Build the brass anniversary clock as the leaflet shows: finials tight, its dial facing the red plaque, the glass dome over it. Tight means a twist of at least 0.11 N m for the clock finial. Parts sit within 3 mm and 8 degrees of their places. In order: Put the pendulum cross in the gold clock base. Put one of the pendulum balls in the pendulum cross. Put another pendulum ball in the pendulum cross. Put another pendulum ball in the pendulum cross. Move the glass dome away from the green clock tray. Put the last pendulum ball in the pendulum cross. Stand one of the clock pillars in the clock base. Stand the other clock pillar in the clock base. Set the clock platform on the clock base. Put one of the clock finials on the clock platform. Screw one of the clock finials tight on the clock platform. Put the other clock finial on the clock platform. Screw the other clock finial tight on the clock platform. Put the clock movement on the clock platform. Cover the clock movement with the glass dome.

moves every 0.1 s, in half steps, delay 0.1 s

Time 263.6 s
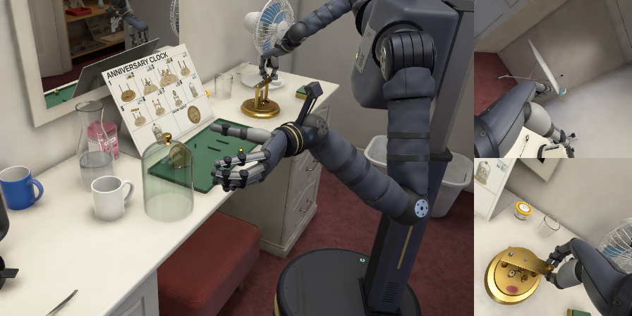C531 R539657683500600500423499564013t515534625i524562626m506562625r490540566l479539559e625567685 L494594418401488489490490599096t515512623i521394624m504394625r487393622l472396602e601647455

R498500500500530500500t500508498i499495499m500497499
R498500500500570500500t501517494i498490497m500492497r500501498l500500498
R496500500500592500500t503525489i497485495m499488495r500500497l501500497
R496500502500598500500t504526488m499488494
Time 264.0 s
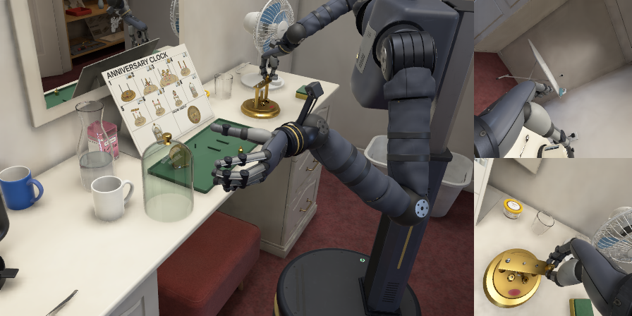C531 R538657682500600500455500590008t512537624i524560625m506560625r490541564l479539558e617572686 L494594418401488489490490599096t515512623i521394624m504394625r487393622l472396602e601647455

R498498502500600500500t507526488i497486494m499487494r500500497l501501497
R500498504502602498500i497488495r500500497
R500498504500602498500t511526489l500500498
R502498502500600498500t513526489r500500497l500500498
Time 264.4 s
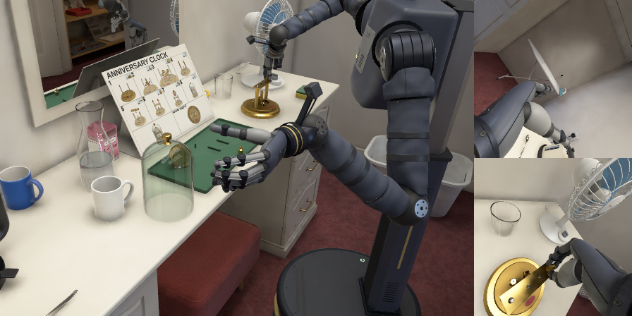C531 R537657683499600500528500596005t508538623i524557625m505560625r491540561l479540555e601581686 L494594418401488489490490599096t515512623i521394624m504394625r487393622l472396602e601647455

R502498500500570498500
R502496500500530498500t515526489i498488495m500490495r500501497l500501498
hold
Rt517525489i497486495r499501498l500501498
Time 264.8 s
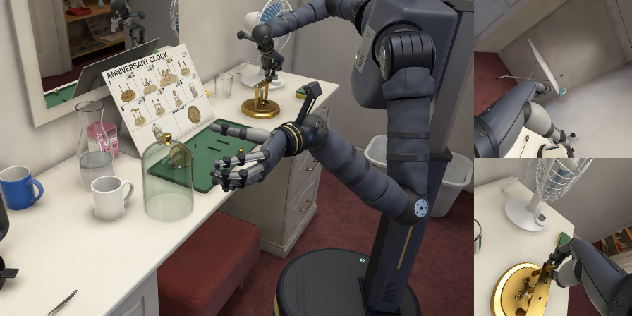C531 R538657682500600500556500583003t508540623i525558625m505557624r491541558l479540552e595584685 L494594418401488489490490599096t515512623i521394624m504394625r487393622l472396602e601647455

Rt514523490i496487495m500492496
Rt507510497i498494498m500497499l500501500
Rt499499500i500500499m500501500r501500501l500499501
Rt500498500i500501500m500502500l500499501
Rt500497500i500503500m500503500
